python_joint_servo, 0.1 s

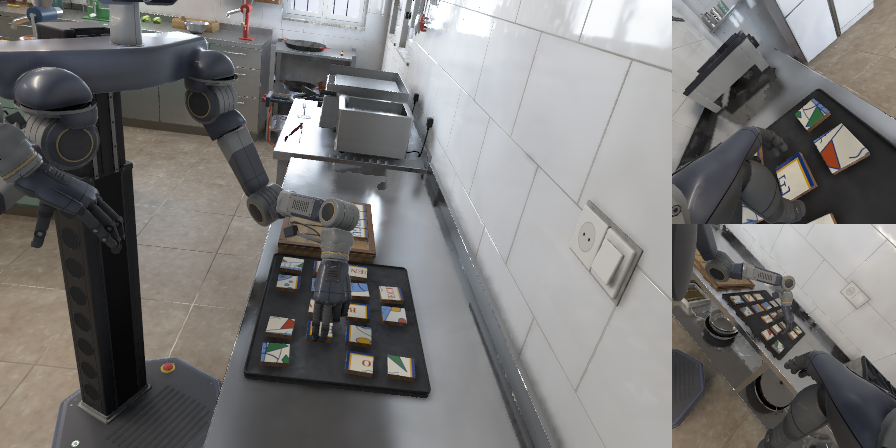R joints 102 61 -37 127 112 -114 -17, 243 -319 274, 0 0 -100, 74 67 0, 96, tips 15 -12 123, 21 106 124, 4 106 125, -13 107 122, -28 104 102. L joints 5 39 -29 72 41 -78 -40, 549 6 37, 0 1 -100, -44 90 1, 72, tips 15 -3 124, 23 -90 125, 6 -90 125, -10 -40 66, -21 -39 60. Torso joints 591. Base. Camera 894 -783 715, -35 82 -45, 89 45 12
right.servo_j([1.778, 1.061, -0.644, 2.212, 1.961, -1.992, -0.291])
right.gripper.move(0.096)
right.move_thumb(0.015, -0.012, 0.123)
right.move_index(0.021, 0.106, 0.124)
right.move_middle(0.004, 0.106, 0.125)
right.move_ring(-0.013, 0.107, 0.122)
right.move_little(-0.028, 0.104, 0.102)
left.servo_j([0.080, 0.682, -0.499, 1.251, 0.723, -1.353, -0.691])
left.gripper.move(0.072)
left.move_thumb(0.015, -0.003, 0.124)
left.move_index(0.023, -0.090, 0.125)
left.move_middle(0.006, -0.090, 0.125)
left.move_ring(-0.010, -0.040, 0.066)
left.move_little(-0.021, -0.039, 0.060)
torso.move(0.591)
base.move(0.000, 0.000, 0.000)

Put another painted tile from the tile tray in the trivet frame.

left.servo_j([0.082, 0.679, -0.497, 1.243, 0.729, -1.346, -0.704])
left.gripper.move(0.070)
left.move_thumb(0.015, -0.006, 0.124)
left.move_index(0.023, -0.088, 0.125)
left.move_middle(0.006, -0.088, 0.125)
